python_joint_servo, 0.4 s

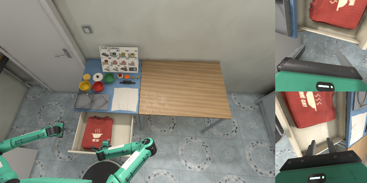R joints 66 40 -115 131 16 -83 19, 413 -142 255, 53 1 -85, 85 -1 53, 40. L joints 63 59 -92 119 48 -68 -21, 515 271 278, 31 0 -95, -95 0 -31, 110. Torso joints 746. Base. Camera 241 -475 1625, 45 6 -89, 5 -100 -5
right.servo_j([1.152, 0.698, -2.015, 2.293, 0.279, -1.442, 0.325])
right.gripper.move(0.040)
left.servo_j([1.104, 1.022, -1.605, 2.070, 0.830, -1.189, -0.366])
left.gripper.move(0.110)
torso.move(0.746)
base.move(0.000, 0.000, 0.000)

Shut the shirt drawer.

right.servo_j([1.012, 0.589, -2.100, 2.324, 0.024, -1.650, 0.443])
left.servo_j([1.091, 1.073, -1.607, 2.124, 0.814, -1.186, -0.358])
torso.move(0.747)
